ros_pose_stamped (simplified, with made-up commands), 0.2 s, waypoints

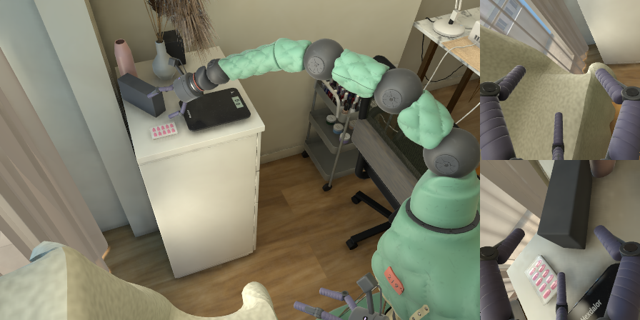R 605 -813 64, 75 -37 -56, -44 -90 0, 102. L 478 3 149, 58 -71 -40, -81 -55 -18, 102. Camera 681 207 896, -21 -62 -75, -94 34 -1
right_pose: {position: {x: 0.6048, y: -0.8130, z: 0.0635}, orientation: {x: 0.859, y: -0.200, z: 0.459, w: 0.108}}
right_gripper: {position: 0.1020}
left_pose: {position: {x: 0.4783, y: 0.0029, z: 0.1494}, orientation: {x: 0.715, y: -0.435, z: 0.516, w: 0.186}}
left_gripper: {position: 0.1020}

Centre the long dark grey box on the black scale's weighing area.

right_pose: {position: {x: 0.6088, y: -0.8134, z: 0.0655}, orientation: {x: 0.834, y: -0.288, z: 0.445, w: 0.154}}
left_pose: {position: {x: 0.4782, y: 0.0027, z: 0.1495}, orientation: {x: 0.715, y: -0.434, z: 0.516, w: 0.186}}
